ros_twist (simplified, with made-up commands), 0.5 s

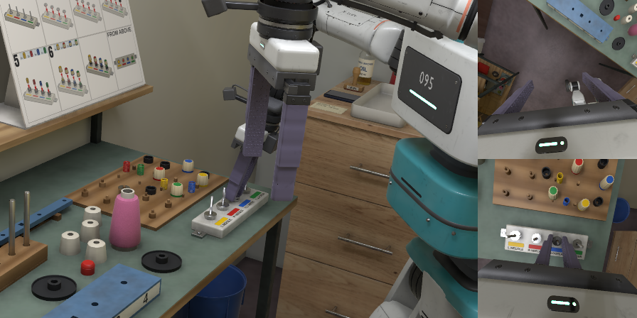R 367 -309 42, 20 -16 -97, -63 -78 0, 24. L 496 290 342, 0 0 -100, 0 -100 0, 128. Camera 775 1157 696, -25 -90 -36, -97 23 11

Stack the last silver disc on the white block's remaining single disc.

right_twist: {linear: {x: 0.000, y: 0.002, z: 0.011}, angular: {x: 0.00, y: 0.00, z: 0.00}}
right_gripper: {position: 0.039}
left_twist: {linear: {x: 0.000, y: 0.000, z: 0.000}, angular: {x: 0.00, y: 0.00, z: 0.00}}
left_gripper: {position: 0.128}
